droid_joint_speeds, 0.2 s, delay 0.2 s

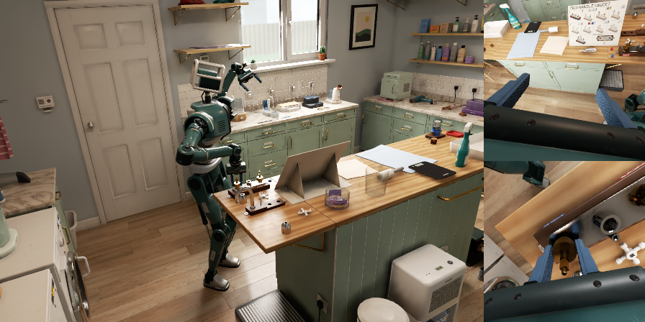R joints 50 79 -71 137 -109 81 -58, 286 -288 951, -1 1 -100, 90 44 0, 36. L joints 99 123 -38 113 138 -93 140, 204 432 1379, 73 -37 -57, -63 -69 -36, 110. Torso joints 479. Base. Camera 899 -1941 1811, -30 87 -38, 95 30 -6

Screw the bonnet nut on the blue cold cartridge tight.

[0.03, -0.01, -0.04, 0.00, 0.00, 0.02, 2.08, 0.76, 0.00, 0.00, 0.00, 0.00, 0.00, 0.00, 0.00, 0.00, 0.001, 0.000, 0.000, 0.00]
